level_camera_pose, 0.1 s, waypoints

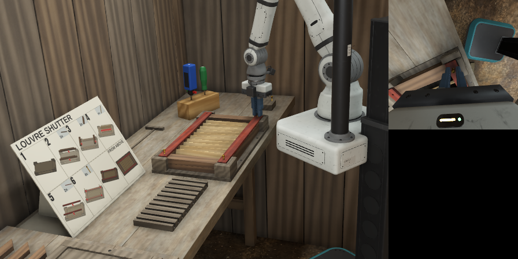R 195 693 1914, 0 100 0, 74 0 -67, 13. Base. Camera 769, -3 36 93, 100 7 0
R549673728500600500574500433013 B500500500

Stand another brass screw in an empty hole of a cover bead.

R549673728500600500574500432018 B501500500
